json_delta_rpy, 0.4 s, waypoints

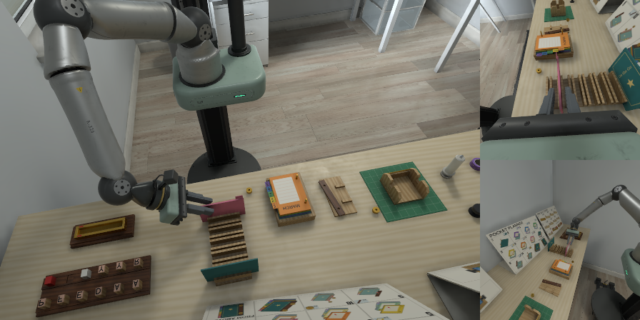R 543 -31 87, -1 75 -66, 100 2 0, 20. Base. Camera 911 45 717, -62 4 -78, 15 99 -8

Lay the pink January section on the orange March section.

{"arm": {"position": {"x": 0.4, "y": 2.8, "z": -1.5}, "grip": 0.00}, "base": {"forward": 0.0, "left": 0.7, "turn_left": 0.0}}
